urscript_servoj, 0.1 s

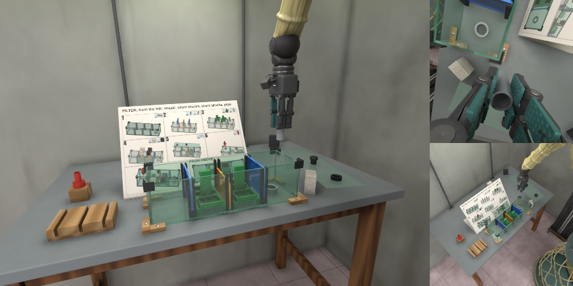R joints 162 15 -49 128 7 -29 -93, 390 -615 203, 0 -1 -100, 59 -81 1, 21. Torso joints 622. Base. Camera 337 138 341, 34 -90 -27, -94 -34 -3
servoj([2.8330, 0.2696, -0.8621, 2.2267, 0.1169, -0.5050, -1.6207])
rq_move(208)
set_torso([0.622])
set_base([0.000, 0.000, 0.0000])

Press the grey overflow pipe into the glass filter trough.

servoj([2.8421, 0.2071, -0.7948, 2.2983, 0.1429, -0.4896, -1.5682])
rq_move(255)
set_base([0.000, 0.000, -0.0002])
